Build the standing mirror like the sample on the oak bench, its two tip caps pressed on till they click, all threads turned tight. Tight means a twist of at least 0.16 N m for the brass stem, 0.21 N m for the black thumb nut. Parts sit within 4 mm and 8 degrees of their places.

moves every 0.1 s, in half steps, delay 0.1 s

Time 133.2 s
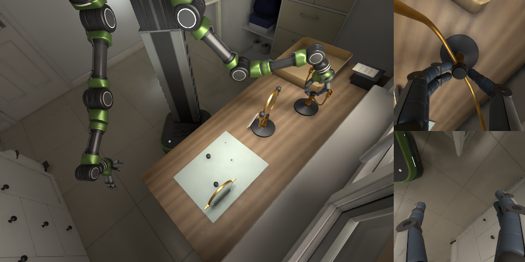C557 R350739344500600500488500401126t500425646i512574647m488574647e356652406 L626705433500600500591500458029t500524646i512478647m488477647e530675459

L499498502500508500500t500496499i500504499m500504499
L499498502500520500500t500491497i500507498m500508498
L497498501500556500500t500487495i500509497m500510497
L497498501499592502500t500487495i500509497
L497496503499618502500t500486495i500510497m500509497
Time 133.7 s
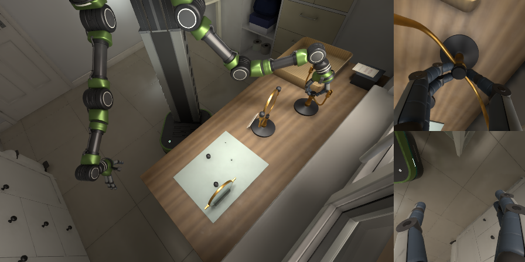C557 R350739344500600500489500401126t500425646i512574647m488574647e356652406 L626705432500600501576501435021t500520645i512482646m488483646e532673461

L495496502498628499500i500510497
L495496502498630499500
L496496501498632499500t500487496i500509497m500508497
L496496501497632501500t500488496m500507497
L496496501497626501500t500492497i500506498m500505498
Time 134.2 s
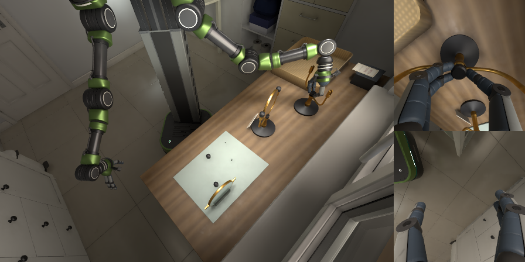C557 R350739344500600500488500401126t500425646i512574647m488574647e356651406 L626705432501600501489501401020t500520645i512482646m488483646e543663462

L496496501497594501500t500497499i500502499m500502499
Lt500501500i500499500m500499500
L497496501500480500500t500503500i500499500m500499500
L499496502500420500500t500504500i500498500m500498500
L499498504500382500500i500498500m500498500
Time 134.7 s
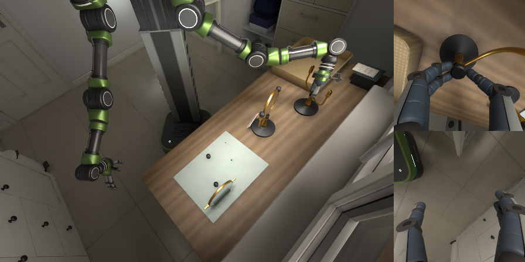C557 R350739344500600500489500401126t500425646i512574647m488574647e356651406 L626705432500600501467501405026t500523645i512479646m488480646e546659462

L499496502498372499500t500501500
L499496502498396499500i500498500m500497500
L500496500498424499500t500501500
L499498502500446500500
L499500502500452500500i500499500m500498500
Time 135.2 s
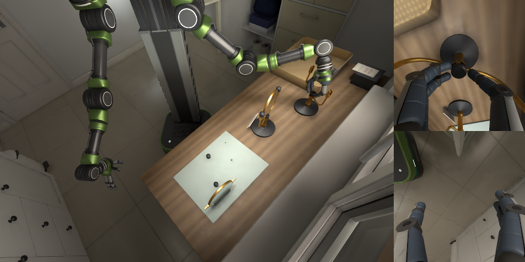C557 R350739344500600500488500401126t500425646i512574647m488574647e356651406 L626705432500600500538500408031t500524645i512477646m488477646e537669462

L499498502500454500500
L497498503501450498500t500501500m500500501
L497498503501426498500
L499498504501404498500t500497501i500503500m500503500
L499498502500414500500t500497500
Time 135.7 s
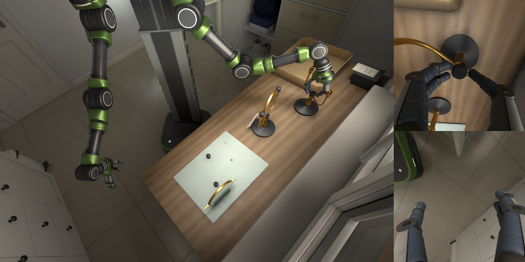C557 R350739344500600500488500401126t500425646i512574647m488574647e356651406 L626705433499600501577501436031t500525645i512476646m488476647e532673461

L500496500500446500500t500498500m500504499
L499498502500482500500i500499500m500501500
L499498502500510500500t500495499i500503499m500504499
L497498503500552500500t500490497i500507498m500507498
L497498503500590500500t500486495i500511497m500511497
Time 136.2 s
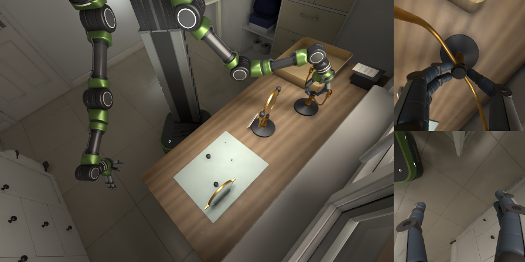C557 R350739344500600500488500401126t500425646i512574647m488574647e356652406 L626705432499600501585501447023t500521645i512480646m488481646e531674460

L495498502500618500500t500487495
L496498501498628499500t500486495
L496496501498632499500i500508498
L496496501497632501500
L495496502497632501500
